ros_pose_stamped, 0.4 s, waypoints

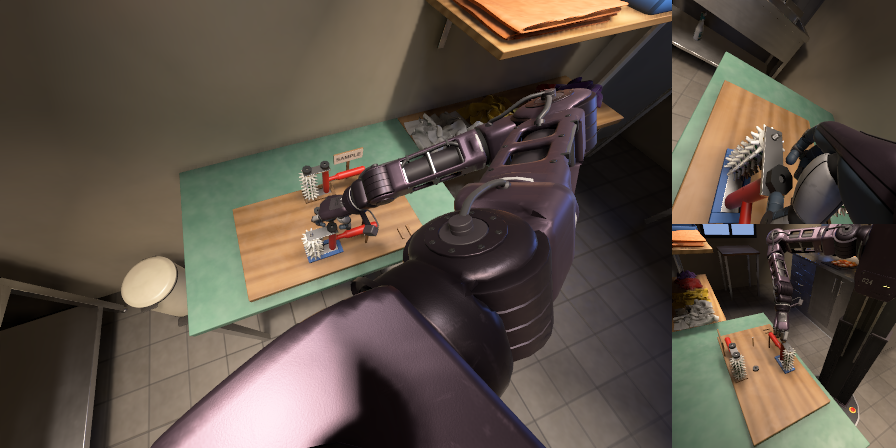R 329 -220 157, -1 -1 -100, 74 67 -1, 20, tips 14 16 90, 14 62 91, 6 36 62, -8 34 55, -18 33 50. Base. Head -39 62. Camera 100 -45 710, 37 -30 -88, -64 -77 0
pose: {position: {x: 0.3293, y: -0.2200, z: 0.1574}, orientation: {x: -0.405, y: -0.914, z: 0.006, w: 0.001}}
gripper: {position: 0.0202}
thumb: {thumb_x: 0.0138, thumb_y: 0.0163, thumb_z: 0.0903}
index: {index_x: 0.0137, index_y: 0.0621, index_z: 0.0910}
middle: {middle_x: 0.0055, middle_y: 0.0362, middle_z: 0.0617}
ring: {ring_x: -0.0082, ring_y: 0.0338, ring_z: 0.0550}
little: {little_x: -0.0180, little_y: 0.0329, little_z: 0.0500}
base: {forward: 0.0000, left: 0.0000, turn_left: 0.000}
head: {pan: -0.688, tilt: 1.075}

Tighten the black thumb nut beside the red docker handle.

pose: {position: {x: 0.3314, y: -0.2201, z: 0.1585}, orientation: {x: -0.145, y: -0.989, z: 0.005, w: -0.002}}
gripper: {position: 0.0205}
thumb: {thumb_x: 0.0138, thumb_y: 0.0164, thumb_z: 0.0902}
index: {index_x: 0.0135, index_y: 0.0621, index_z: 0.0909}
middle: {middle_x: 0.0055, middle_y: 0.0362, middle_z: 0.0622}
ring: {ring_x: -0.0082, ring_y: 0.0340, ring_z: 0.0551}
little: {little_x: -0.0179, little_y: 0.0330, little_z: 0.0503}
base: {forward: 0.0000, left: 0.0001, turn_left: 0.000}
